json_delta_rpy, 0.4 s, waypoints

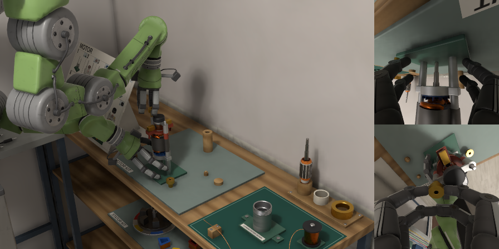R 421 -14 206, -14 7 -99, -45 -89 0, 19, tips 19 -18 130, 18 18 130, -18 7 125, -18 -5 124. L 429 -50 42, 66 -36 -66, 48 88 0, 92, tips 19 54 147, 18 -54 146, -18 -54 147, -18 54 147. Base. Camera -329 -1300 927, 51 73 -46, 81 -59 -5

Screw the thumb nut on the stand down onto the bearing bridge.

{"right": {"position": {"x": 13.6, "y": 10.3, "z": 0.2}, "rotation": {"roll": 0.2, "pitch": 0.2, "yaw": -50.7}, "grip": 0.03, "thumb": {"thumb_x": 0.1, "thumb_y": 8.3, "thumb_z": -3.2}, "index": {"index_x": 0.0, "index_y": -13.4, "index_z": -5.6}, "middle": {"middle_x": 0.0, "middle_y": -2.6, "middle_z": 0.5}, "ring": {"ring_x": 0.0, "ring_y": 2.7, "ring_z": 0.5}}, "left": {"position": {"x": -2.0, "y": 2.4, "z": -14.0}, "rotation": {"roll": 1.1, "pitch": 0.4, "yaw": 0.4}, "grip": 0.80, "thumb": {"thumb_x": 1.6, "thumb_y": 0.2, "thumb_z": 0.2}, "index": {"index_x": 0.0, "index_y": -7.4, "index_z": -0.2}, "middle": {"middle_x": 0.0, "middle_y": -0.7, "middle_z": -0.1}, "ring": {"ring_x": 0.0, "ring_y": 0.3, "ring_z": 0.0}}, "base": {"forward": -0.2, "left": 0.0, "turn_left": 0.0}}
